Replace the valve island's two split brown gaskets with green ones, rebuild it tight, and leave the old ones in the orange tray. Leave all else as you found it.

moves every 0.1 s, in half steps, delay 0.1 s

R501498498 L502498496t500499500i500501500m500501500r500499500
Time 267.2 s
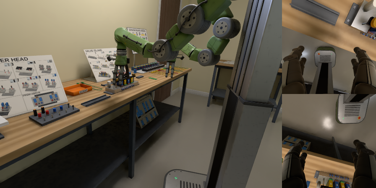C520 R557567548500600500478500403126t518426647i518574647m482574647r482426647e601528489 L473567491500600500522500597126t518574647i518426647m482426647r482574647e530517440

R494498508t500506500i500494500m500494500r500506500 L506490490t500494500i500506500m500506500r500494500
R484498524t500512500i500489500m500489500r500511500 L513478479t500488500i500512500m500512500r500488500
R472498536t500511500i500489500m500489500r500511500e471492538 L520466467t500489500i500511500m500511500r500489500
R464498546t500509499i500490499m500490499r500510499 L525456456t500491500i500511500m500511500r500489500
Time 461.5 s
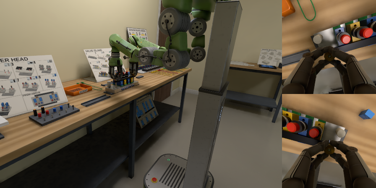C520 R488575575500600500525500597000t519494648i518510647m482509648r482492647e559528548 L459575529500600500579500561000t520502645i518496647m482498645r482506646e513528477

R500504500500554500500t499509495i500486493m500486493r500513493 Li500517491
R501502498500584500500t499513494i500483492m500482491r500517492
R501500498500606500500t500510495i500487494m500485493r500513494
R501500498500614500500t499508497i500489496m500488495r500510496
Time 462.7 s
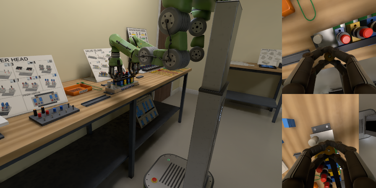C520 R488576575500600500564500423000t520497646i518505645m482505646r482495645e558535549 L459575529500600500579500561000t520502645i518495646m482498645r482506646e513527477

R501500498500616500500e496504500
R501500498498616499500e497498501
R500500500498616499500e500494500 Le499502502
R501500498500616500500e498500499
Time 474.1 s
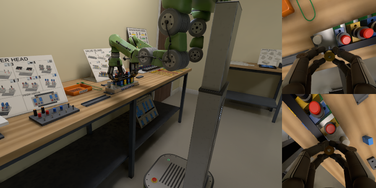C520 R488576575500600500463500593000t519495646i518506646m482506645r482494646e556538549 L458576529500600500579500561017t518517647i518483647m482484647r482517646e513528477

hold
L501492498500490500500
L501484498500470500500
L501478498500442500500
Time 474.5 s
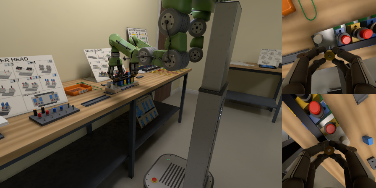C520 R488576575500600500463500593000t519495646i518506646m482506645r482494646e556538549 L458575529500600500578500563017t518516647i518484647m482484647r482516647e513528477

L501480498500410500500
L501486498500388500500
L501492498500382500500
L501498498500382500500e497506501
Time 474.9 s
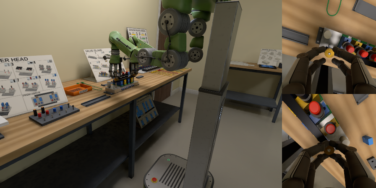C520 R488576575500600500463500593000t519495646i518506646m482506645r482494646e556538549 L458571529500600500527500596017t518516647i518484647m482484647r482516647e512529478

L501498498500382500500
L501500498500382500500e498502504
L501500498500382500500e498498504
L503500499500382500500e499496502
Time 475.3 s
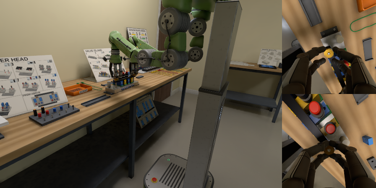C520 R488576575500600500463500593000t519495646i518506646m482506645r482494646e556538549 L458571529500600500434500575017t518516647i518484647m482484647r482516647e512531478

L501498498500382500500e498498504
L501498498500380500500e498498504
L501498498500382500500e498498504
L501500498500382500500e498500504
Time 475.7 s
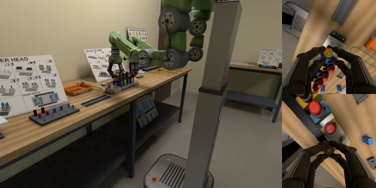C520 R488576575500600500463500593000t519495646i518506646m482506645r482494646e556538549 L459571529500600500400500508017t518516647i518484647m482484647r482516647e512530478

L501500498500382500500e497500503
L501498498500382500500e497500503
L501498498500382500500e497500503
L501500498500382500500e497500503
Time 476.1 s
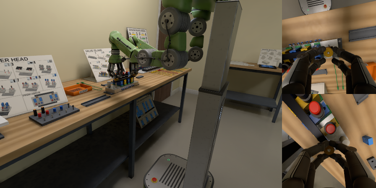C520 R488576575500600500463500593000t519495646i518506646m482506645r482494646e556538549 L459571529500600500439500421017t518516647i518484647m482484647r482516647e512531478

L501500498500380500500e499500502
L501498498502380501500e500498500
L501498498502382501500e499500502
L501500498500382500500e497500503
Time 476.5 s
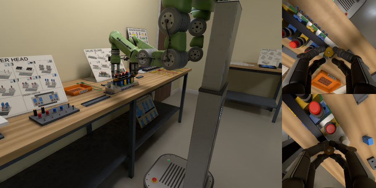C520 R488576575500600500463500593000t519495646i518506646m482506645r482494646e556538549 L459571529500600500523500403017t518516647i518484647m482484647r482516647e512530478

L501500498500382500500e497500503
L501500498500382500500e499500502
L501502498502382501500e499504497
L501510498502396501500t500494500i500505500m500505500r500495500
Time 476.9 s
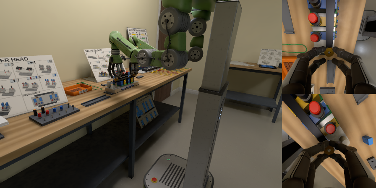C520 R488576575500600500463500593000t519495646i518506646m482506645r482494646e556538549 L459571529500600499590500455017t518516647i518484647m482484647r482516647e512530478

L501518498500426500500
L501520498500456500500t500494500i500505500m500505500r500495500
L501516498t500494500i500505500m500505500r500495500
L501512498500496500500t500494500i500505500m500505500r500495500
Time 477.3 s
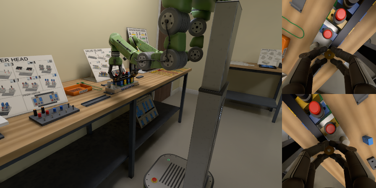C520 R488576575500600500463500593000t519495646i518506646m482506645r482494646e556538549 L459574529500600500600500503006t518511647i518489647m482489647r482511647e512534479

Lt500494499i500506500m500506500r500494500
L499504497500514500500t500496498i500503499m500503499r500497499
L499502497500540500500t500492496i500509496m500509496r500490496
L499502497500570500500t500488494i500515492m500515492r500484492
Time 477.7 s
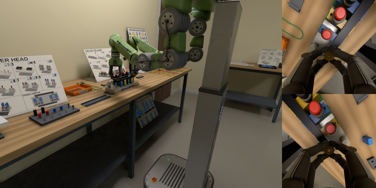C520 R488576575500600500463500593000t519495646i518506646m482506645r482494646e556538549 L459575529500600500600500495000t519507647i518492647m482493647r482509647e512535479

L499500497500596500500t499486494i500518491m500517492r500481491
L499500497500612500500
L500500496502616501500
L500498496502618501500
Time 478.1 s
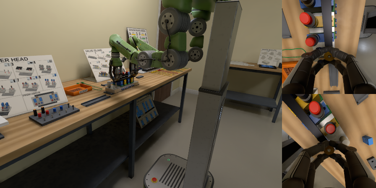C520 R488576575500600500463500593000t519495646i518506646m482506645r482494646e556538549 L459576530500600500572500430000t520502645i518494646m482496646r482507647e512533478

L499498497500616500500
L499498497500618500500
L499498497500616500500
L499498497500616500500e500494500
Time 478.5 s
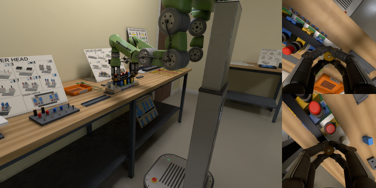C520 R488576575500600500463500593000t519495646i518506646m482506645r482494646e556538549 L459576530500600500494500400000t520501645i518494646m482497645r482506646e513529477

L500498496500616500500e499500502
L499498497500616500500e499502502
L499500497500616500500e499500502
L499498497502616501500e500500500
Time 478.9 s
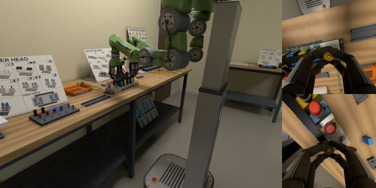C520 R488576575500600500463500593000t519495646i518506646m482506645r482494646e556538549 L459576530501600500420500440000t520501645i518494646m482497645r482506646e513528477

L499498497502616501500e500502500
L499498497499616502500e499502502
L497498497499616502500
L497498497500616500500
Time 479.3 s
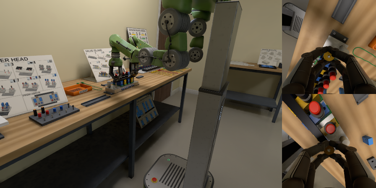C520 R488576575500600500463500593000t519495646i518506646m482506645r482494646e556538549 L459576530500600500402500522000t520501645i518494646m482497645r482506646e513528477

L497498497500616500500
L497498497502616501500
L497498497502616501500
L497498497500616500500
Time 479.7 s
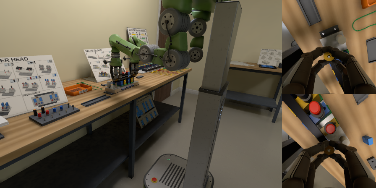C520 R488576575500600500463500593000t519495646i518506646m482506645r482494646e556538549 L459576530501600500453500588000t520501645i518494646m482497645r482506646e514525477

L497498497499616502500
L497498497502616501500
L497498497502616501500
L499498497502604501500
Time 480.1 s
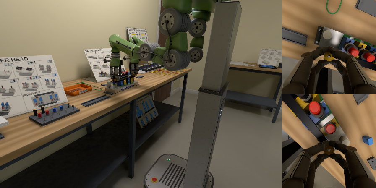C520 R488576575500600500463500593000t519495646i518506646m482506645r482494646e556538549 L459576529501600500537500593000t520501645i518494646m482497645r482506647e514522476

L499498497500582500500
L499498497500554500500
L499498497500526500500
hold
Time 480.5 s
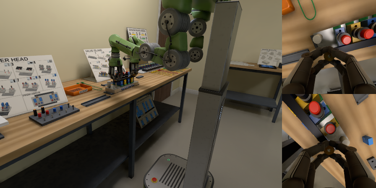C520 R488576575500600500463500593000t519495646i518506646m482506645r482494646e556538549 L459576529500600500579500562000t520501645i518494646m482497645r482506647e514522476

hold
Lm500513493
Lt499497498i500510495m500507496r500489494e497510501
Lt499507500i500499499m500496500r500501498
Lt499514501i500491500m500488501r500508499
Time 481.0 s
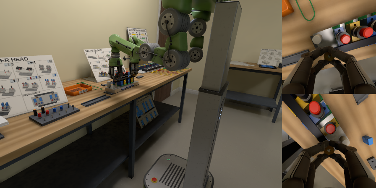C520 R488576575500600500463500593000t519495646i518506646m482506645r482494646e556538549 L459576529500600500580500561000t520501645i518494646m482497645r482507647e514523476

Lt498513501i500490501m500487501r500509500
Lt498511501i500490501m500487501r500509500
Lt499507501i500495501m500493501r500505501
Lt500501500i500499500m500499500r500501500
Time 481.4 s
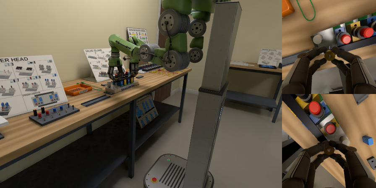C520 R488576575500600500463500593000t519495646i518506646m482506645r482494646e556539549 L459576529500600500579500561016t518516646i518485646m482485646r482516646e514523476

Lt500498500m500501500
Lm500502500
L501498498r500499500
L501496498
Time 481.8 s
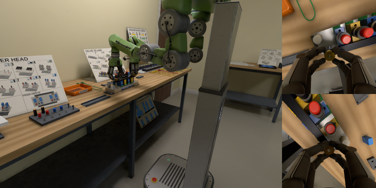C520 R488576575500600500463500593000t519495646i518506646m482506645r482494646e556539549 L459576529500600500579500561018t518517647i518483647m482484646r482517646e514523476

L500494500500496500500
L501488498500480500500
L501482498500458500500
L501480498500426500500
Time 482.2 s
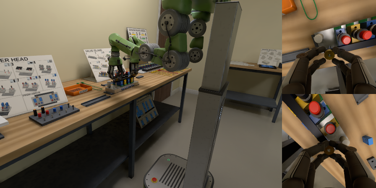C520 R488576575500600500463500593000t519495646i518506646m482506645r482494646e556539549 L459574529500600500572500569017t518516647i518483647m482484646r482516646e514523477

L501482498500398500500
L501488498500384500500
L501494498500382500500
L501498498500382500500
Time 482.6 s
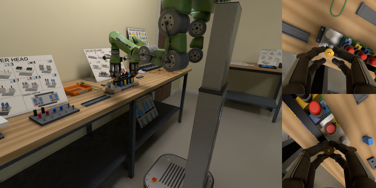C520 R488576575500600500463500593000t519495646i518506646m482506645r482494646e556539549 L459571529500600500506500600017t518516647i518483647m482484646r482516646e513525477

L501500498500382500500
L501500498500380500500
L501500498498380499500e496510505
L501500498498382499500e497498501
